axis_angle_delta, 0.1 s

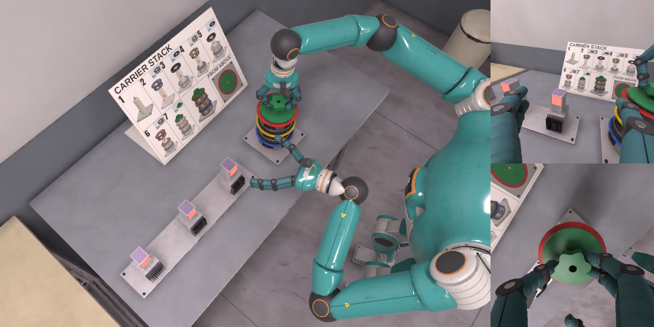R 589 -104 200, 0 -1 -100, -92 -40 0, 40, tips 0 -30 144, 12 27 146, -12 27 145. L 556 81 193, 98 -11 -18, -11 -99 4, 126, tips 0 75 145, 12 -74 146, -12 -74 147. Base. Camera 442 560 1130, 16 -43 -89, -94 -35 0

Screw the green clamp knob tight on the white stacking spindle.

right position: -0.1 0.0 0.1; rotation: 0.00 0.00 -1.00 16.2; gripper: 2.5; thumb: 0.0 3.0 -1.1; index: 0.0 -2.2 -0.7; middle: 0.0 -2.1 -0.6
left position: -0.1 0.0 0.0; thumb: 0.0 0.1 0.0; index: 0.0 0.0 0.0; middle: 0.0 -0.1 0.0
base: 0.0 0.0 0.0
